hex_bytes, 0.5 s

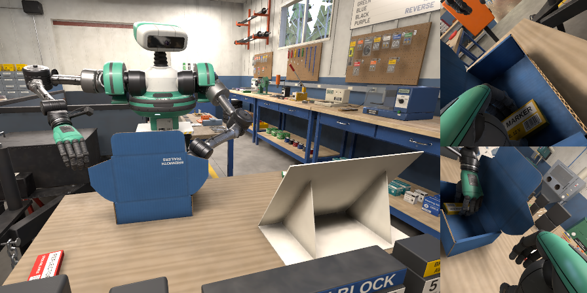R -461 284 749, 12 99 -10, 71 -16 -69, 39, tips 15 20 124, 21 74 125, 4 74 125, -13 74 122, -28 77 109. L -169 431 753, -1 100 0, 97 1 24, 41, tips 15 -17 125, 21 -73 125, 4 -73 126, -12 -73 121, -27 -70 109. Base. Camera 1252, 0 29 96, 100 0 0

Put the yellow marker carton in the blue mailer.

80080080080080080096C80080080080080080080080080080080080080080080080080080080080080073F8018848027FD77F8017FF78E8037FF788801801793800800800800
